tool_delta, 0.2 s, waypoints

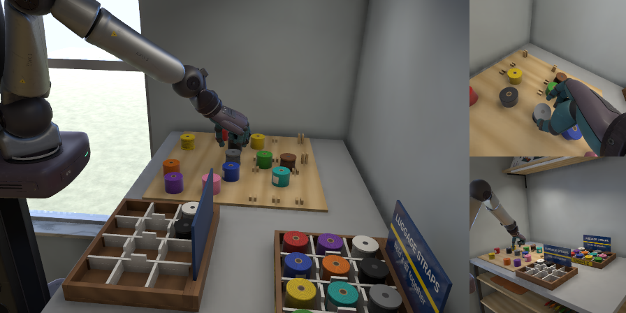R 4 380 938, 0 94 34, 100 0 1, 29, tips 15 16 124, 15 77 125, 7 43 74, -10 40 66, -22 39 59. Base. Camera 455, 1 41 91, 100 -2 0

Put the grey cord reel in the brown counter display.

R499501503500500500502t500497500i500503500m500500500r500500500l500500499
